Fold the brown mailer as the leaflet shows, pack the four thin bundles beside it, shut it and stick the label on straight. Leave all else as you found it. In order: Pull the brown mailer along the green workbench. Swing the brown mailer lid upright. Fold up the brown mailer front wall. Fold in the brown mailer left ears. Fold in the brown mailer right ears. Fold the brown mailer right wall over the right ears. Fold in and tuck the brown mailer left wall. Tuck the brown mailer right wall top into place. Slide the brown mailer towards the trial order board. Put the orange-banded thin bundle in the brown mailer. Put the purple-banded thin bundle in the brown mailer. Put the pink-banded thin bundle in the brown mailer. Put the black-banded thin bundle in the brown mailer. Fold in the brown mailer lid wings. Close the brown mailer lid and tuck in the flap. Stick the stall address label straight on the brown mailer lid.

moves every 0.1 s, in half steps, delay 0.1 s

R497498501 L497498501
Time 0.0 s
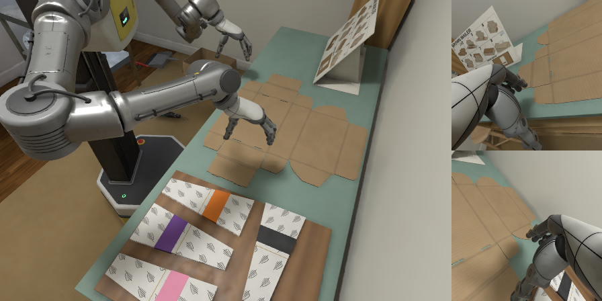C549 R515643388500600500600500497104t509490633i525612635m507613635r489613631e423577334 L505648502500600500400500503104t509510633i525388635m506387635r489387631e455651568

B498502495
B494509484
L497498503 B488518469
B483526454
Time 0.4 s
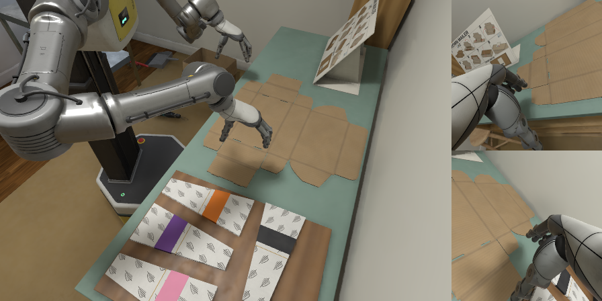C549 R510644386499600500600501493104t509490633i525612635m507613635r489613631e418577335 L504648500499600501400499507104t509510633i525388635m506387635r489387631e455651568

R493492508 B479532443
B477537436
B476539432
B476538432
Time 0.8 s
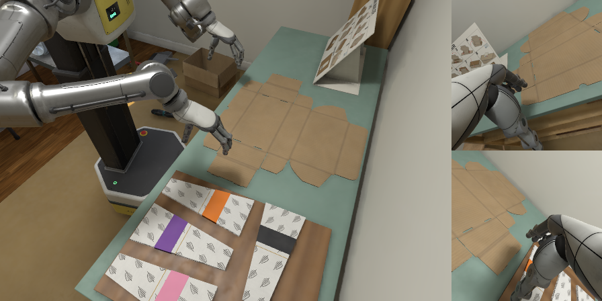C549 R480643381500600500597500476104t509490633i525612635m507613635r489613631e385577345 L496648494500600500403500524104t509510633i525388635m506387635r489387631e460651569

B477535437
B481530447
B485523459
B490515473
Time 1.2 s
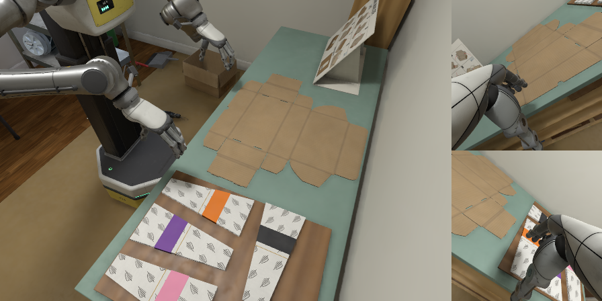C549 R454643381500600500592500460104t509490633i525612635m507613635r489613631e349577364 L487648490500600500408500540104t509510633i525388635m506387635r489387631e465651569

B496506488
hold
hold
hold
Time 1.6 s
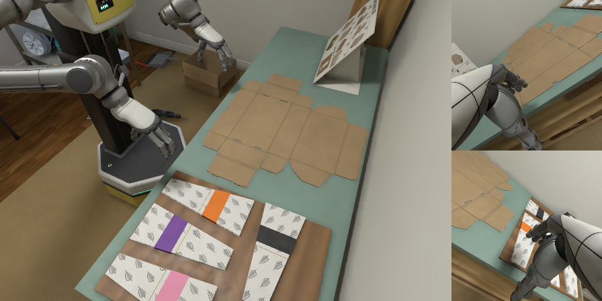C549 R447643381500600500590500456104t509490633i525612635m507613635r489613631e341578370 L486648488500600501410500544104t509510633i525388635m506387635r489387631e467651569

hold
hold
hold
hold
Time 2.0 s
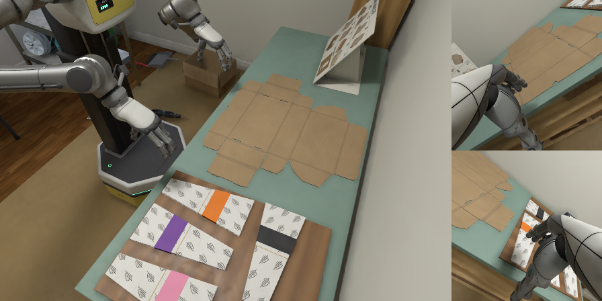C549 R447643381500600500590500456104t509490633i525612635m507613635r489613631e341577370 L485648488500600500410500544104t509510633i525388635m506387635r489387631e466651569

hold
hold
hold
Lt502489503i501492497m500496500r500499500
Lt507457505i502478489m500482497r499491498
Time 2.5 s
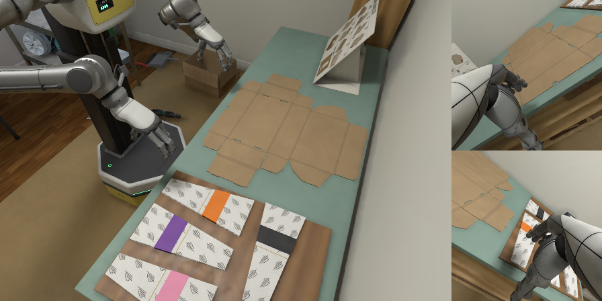C549 R447643381500600500590500456104t509490633i525612635m507613635r489613631e341577370 L485648488500600500410500544104t509510633i525387635m506387635r489387631e466651569

Lt513421494i503466478m499466490r497476490
Lt518407473i503468475m498458480r495471485
Lt515428466i502478481m498471483r494470480
Li501490490m499485488
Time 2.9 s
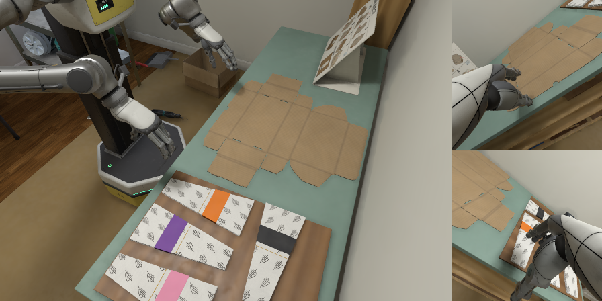C549 R447643381500600500590500456104t509490633i525612635m507613635r489613631e341577370 L485648488500600501410500544056t524423624i528354615m505346621r485360620e466651569

Li500496495m500492492r497490490
Lt502493493i500497496r499495495
hold
R501498509503500499500
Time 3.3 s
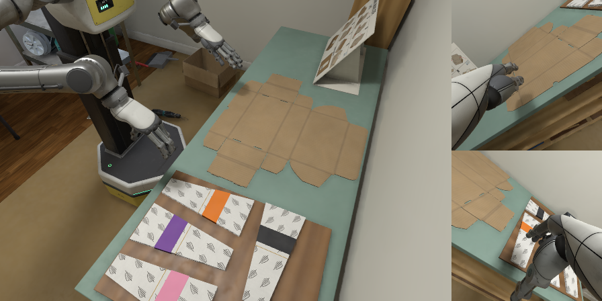C549 R447643381500600500590500456104t509490633i525612635m507613635r489613631e341577370 L485648488500600500410500544040t530397603i529346606m505335611r481344606e466651569

R507502525512502495500
R513504546523502493500e506514500
R521504565533504487500e509514499
R527500586547508483500e510524501
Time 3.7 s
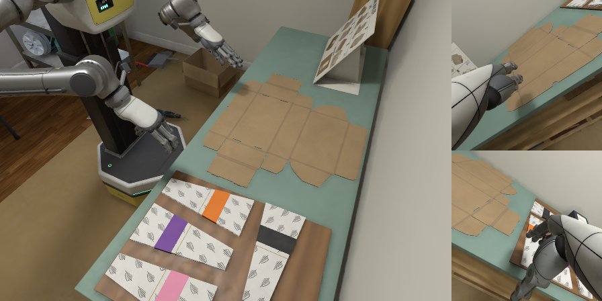C549 R449644388504599513589502455104t509490633i525612635m507613635r489613631e341579370 L485648488500600500410500544039t530395601i529345605m505335610r481343605e466651569

R534492603560512481500e510532501
R539480615574516479500e513542504
R544464619586522479500e513544504
R549446612598530481500e517548507
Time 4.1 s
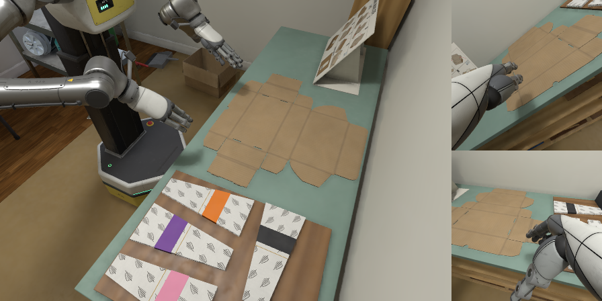C549 R458641413521580556585513449104t509490633i525612635m506613635r489613631e344585370 L485648488500600501410500544039t530395601i529345605m505335610r481343605e466651569

R554430595610536484500e518556510
R560420569619542487500e519560512
R565418533626552494500e520564515
R566428491632558500500e519570521
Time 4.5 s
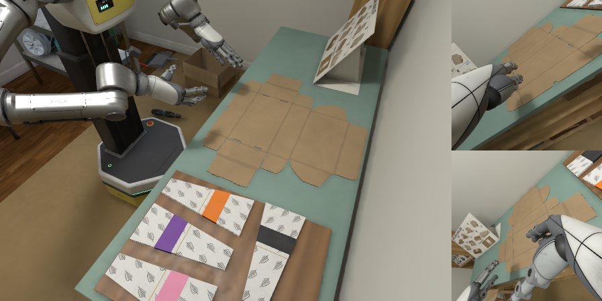C549 R472622431549513586573549451104t509490633i525612635m506613635r489613631e348595371 L485648488500600500410500544039t530395601i529345605m505335610r481343605e466651569

R563450455637564506500e520570523
R557478419636568514500e521560521
R545502403631568516500e522548517
R531518396624566518500e523532514
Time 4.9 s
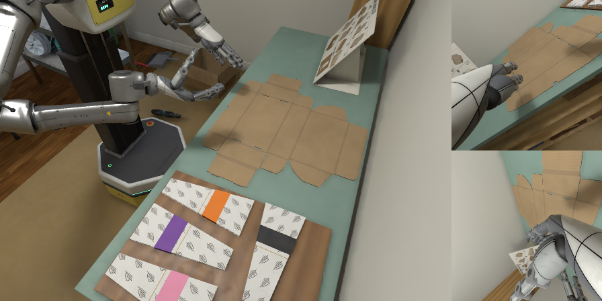C549 R487611417582452532553584493104t509490633i525612635m506613635r489613631e352608375 L485648488500600500410500544039t530395601i529345605m505335610r481343605e466651569

R517522400616564518500
R504518413607558519500
R494512433598552521500
R486508452592546521500
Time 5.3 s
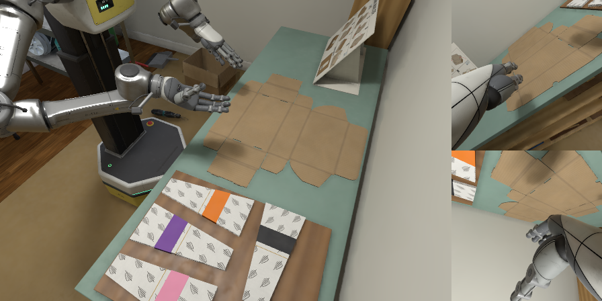C549 R490616392584470456549576542104t509490633i525612635m506613635r489613631e356612377 L485648488500600500410500544039t530395601i529345605m505335610r481343605e466651569

R480506471586542521500
R477512486581540522500
R480522498581540522500
R485532508581540522500e530508503
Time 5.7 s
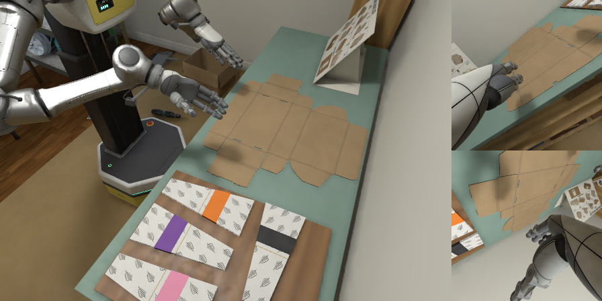C549 R485622385566521428557548567104t509490633i525612635m506613635r489613631e359606374 L485648488500600500410500544039t530395601i529345605m505335610r481343605e466651569

R494542513581542523500e537522510
R501550517583544522500e541530515
R507552523584546520500e543540522
R513552531581546522500e546548527
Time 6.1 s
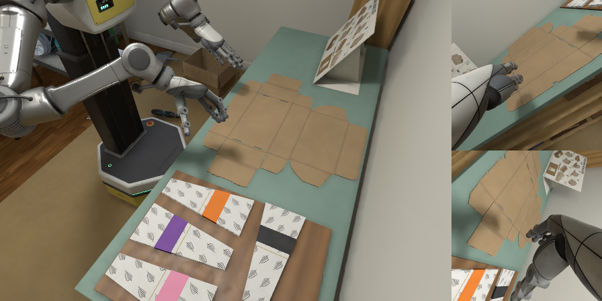C549 R483634388536573442575515565104t509490633i525612635m506613635r489613631e366610376 L485648488500600500410500544039t530395601i529345605m505335610r481343605e466651569

R516546535576542520500e545548531
R514538534566536517500e538544531
R511530533554530515500e531538529
R510522528542522513500e526530525
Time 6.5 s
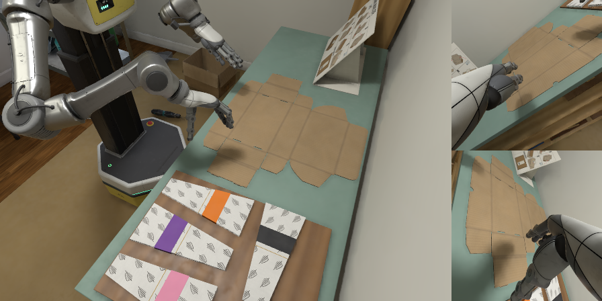C549 R486645397512598483591496542104t509490633i525612635m506613635r489613631e374620382 L485648488500600500410500544039t530395601i529345605m505335610r481343605e467651569

R508512521529514509500
R504506514515508505500
R500502506506504502500
hold
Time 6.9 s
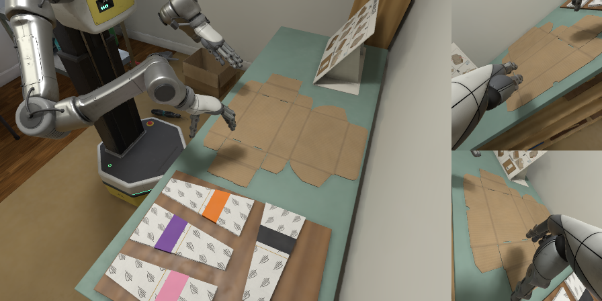C549 R487649401505600502595495532104t509490633i525612635m506613635r489613631e378625386 L485648488500600500410500544039t530395601i529345605m505335610r481343605e466651569

hold
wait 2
R499496504
R499494504
hold
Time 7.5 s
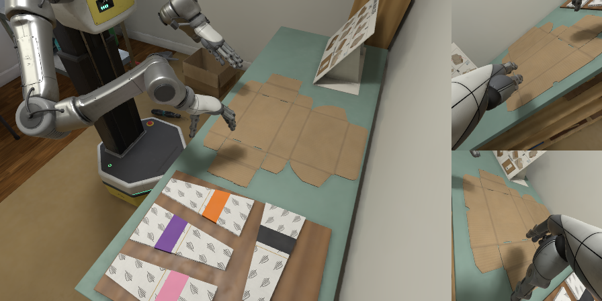C549 R487648401505600502595495532104t509490633i525612635m506613635r489613631e378625386 L485648488500600500410500544039t530395601i529345605m505335610r481343605e466651569

hold
R499498504
hold
Rt500502500i500502499
Rt502515504i501507497m500507499r500502499
Rt509554503i502524488m499522496r498512496
Rt515587487i503536476m499541485r496528487
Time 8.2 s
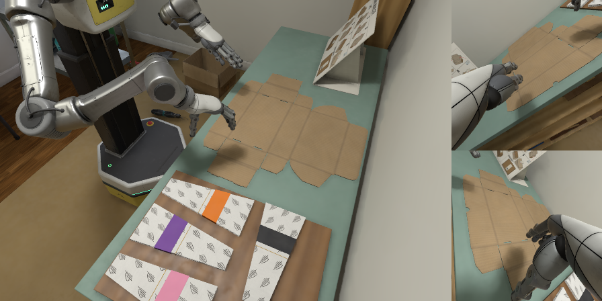C549 R487648402505600502595495532104t509494634i525614634m506614635r489614631e378625386 L485648488500600500410500544039t530395601i529345605m505335610r481343605e466651569

Rt518592469i503533474m498537482r494534482
Rt514565464m499528481r495523485
Rr497511491
Rm500507493r498507492
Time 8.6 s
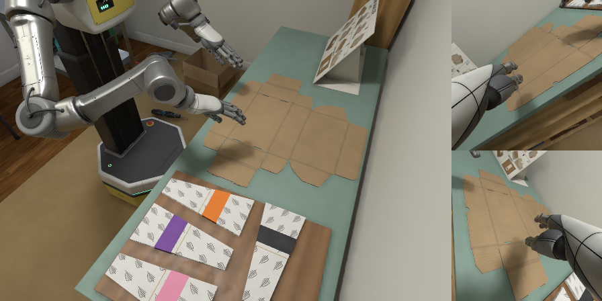C549 R487648402505600502595495532047t527593613i529653607m505659617r483648614e378625386 L485648488500600500410500544039t530395601i529345605m505335610r481343605e466651569

Rr499507493
R503510509 L510504503500506500500
R515540526 L534520506498518499500
R527564542 L555532511498530499500
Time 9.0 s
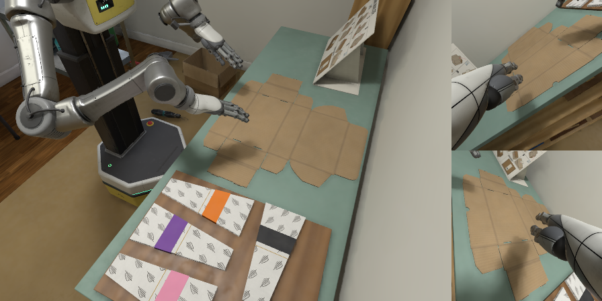C549 R487649402505600502595495532040t530604601i529655605m505665610r481656606e378625386 L486649488500600501411500546039t530395601i529345605m505335610r481343605e467650570

R530572550 L567536513496534499500
R529574549 L568536511494534498500
R527574548 L567536508495534496500
R521562540 L570536505497534497500
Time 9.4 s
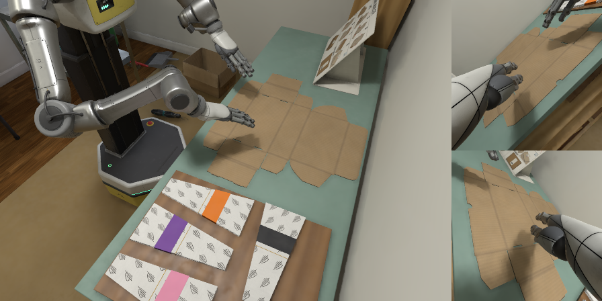C549 R494665411504600502595496532040t530604601i529655605m505666610r481657605e383633394 L500657489500600500425500566039t530395601i529345605m505335610r481343605e471646584

R510532522 L572536504496534499500
R502508507 L575534503494534498500
L575534503495534496500
L575534501495534496500
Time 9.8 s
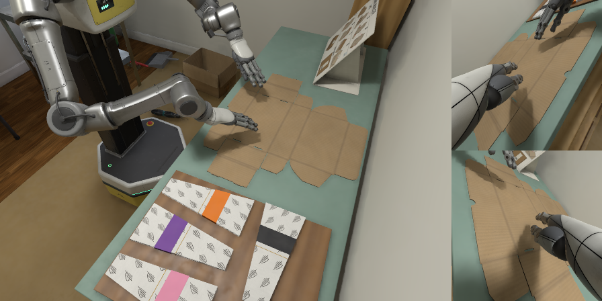C549 R497673417504600501595495532040t530604601i529655605m505666610r481657605e385637399 L516665490501600498445502583039t530395601i529345605m505335610r481343605e477639593

L576536497494534498500
L566528496496528499500
L536512499
hold
